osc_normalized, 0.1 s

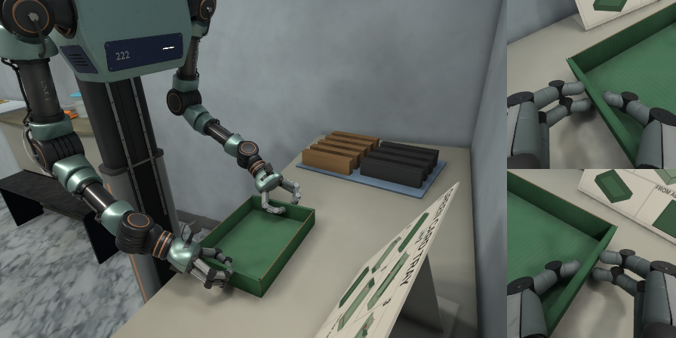R 463 -142 35, 77 44 -46, 58 -77 25, 16, tips 0 -21 129, 12 17 131, -12 8 130. L 434 148 36, 85 -26 -46, -41 -88 -25, 16, tips 0 21 130, 12 -16 131, -12 -8 131. Base. Camera 876 -508 547, -59 68 -43, 78 62 -9

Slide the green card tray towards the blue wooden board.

[0.000, 0.000, 0.020, 0.000, 0.000, 0.000, 0.79, 0.000, 0.012, -0.003, 0.000, 0.000, 0.000, 0.000, 0.006, -0.003, 0.000, -0.001, 0.018, 0.000, 0.000, 0.000, 0.81, 0.000, -0.019, -0.006, 0.000, 0.000, 0.000, 0.000, 0.000, 0.000, 0.000, 0.000, 0.000]
